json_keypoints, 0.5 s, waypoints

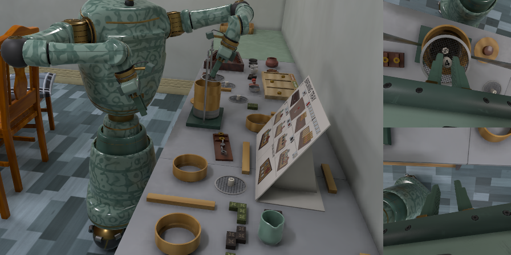R 482 -194 150, 22 31 -92, 82 -58 -1, 28. L 444 173 207, -30 -24 -92, -65 76 1, 17. Base. Camera 1382 -804 618, -66 61 -44, 66 75 4
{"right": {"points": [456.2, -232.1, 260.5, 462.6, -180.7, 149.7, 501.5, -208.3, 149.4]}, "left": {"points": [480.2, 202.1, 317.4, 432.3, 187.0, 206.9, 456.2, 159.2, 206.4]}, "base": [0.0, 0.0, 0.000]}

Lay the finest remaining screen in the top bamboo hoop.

{"right": {"points": [456.0, -231.9, 260.7, 462.4, -180.5, 149.9, 501.3, -208.1, 149.6]}, "left": {"points": [473.0, 195.1, 309.9, 430.4, 173.3, 199.4, 443.2, 158.0, 199.3]}, "base": [0.0, 0.1, 0.000]}
